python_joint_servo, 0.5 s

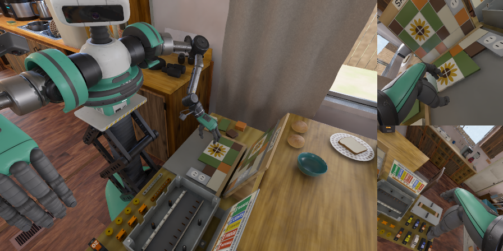R joints -5 94 48 103 93 -91 16, 408 -435 1291, 0 0 -100, 100 0 0, 96, tips 15 -12 123, 21 106 124, 4 106 125, -13 107 122, -28 104 102. L joints 75 65 -111 128 12 -62 94, 404 194 859, 9 1 -100, -100 -3 -9, 57, tips 15 -11 125, 24 -83 126, 7 -83 125, -10 -40 66, -21 -39 59. Torso joints 322. Base. Camera 680 -458 1556, -39 64 -66, 85 53 2
right.servo_j([-0.092, 1.638, 0.830, 1.800, 1.621, -1.595, 0.276])
right.gripper.move(0.096)
right.move_thumb(0.015, -0.012, 0.123)
right.move_index(0.021, 0.106, 0.124)
right.move_middle(0.004, 0.106, 0.125)
right.move_ring(-0.013, 0.107, 0.122)
right.move_little(-0.028, 0.104, 0.102)
left.servo_j([1.307, 1.135, -1.939, 2.235, 0.208, -1.085, 1.640])
left.gripper.move(0.057)
left.move_thumb(0.015, -0.011, 0.125)
left.move_index(0.024, -0.083, 0.126)
left.move_middle(0.007, -0.083, 0.125)
left.move_ring(-0.010, -0.040, 0.066)
left.move_little(-0.021, -0.039, 0.059)
torso.move(0.322)
base.move(0.000, 0.000, 0.000)

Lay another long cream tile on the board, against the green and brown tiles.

right.servo_j([-0.092, 1.640, 0.830, 1.798, 1.622, -1.595, 0.275])
left.servo_j([1.276, 1.586, -1.958, 2.323, 0.246, -0.799, 1.420])
left.move_thumb(0.015, -0.012, 0.125)
left.move_ring(-0.010, -0.040, 0.065)
left.move_little(-0.021, -0.039, 0.060)
